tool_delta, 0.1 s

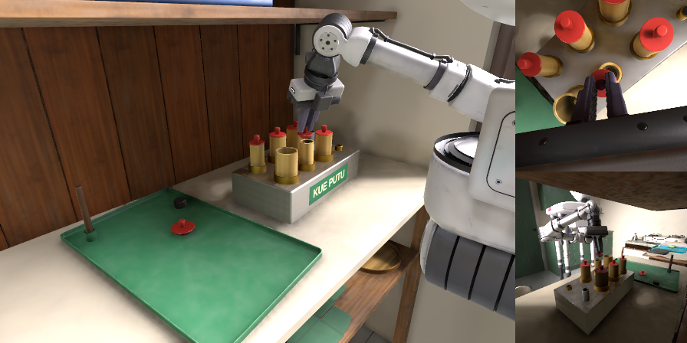R 108 214 767, -15 90 41, 93 -1 36, 13. Base. Camera 420, -1 40 92, 100 3 0

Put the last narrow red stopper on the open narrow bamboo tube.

R505507505500500500487
